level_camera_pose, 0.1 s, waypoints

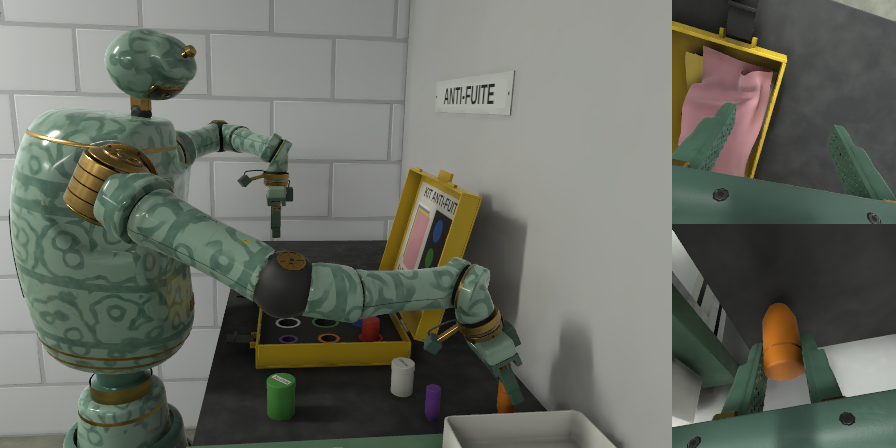R 303 454 774, 46 89 4, -13 2 99, 29. L -154 323 1335, -1 100 0, -16 0 99, 80. Base. Camera 1328, 1 22 97, 100 -2 0
R576614443546589504487502599029 L462581584499600500484500599080 B500500500

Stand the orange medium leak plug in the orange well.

R573603443545589505487501599025 B501500500
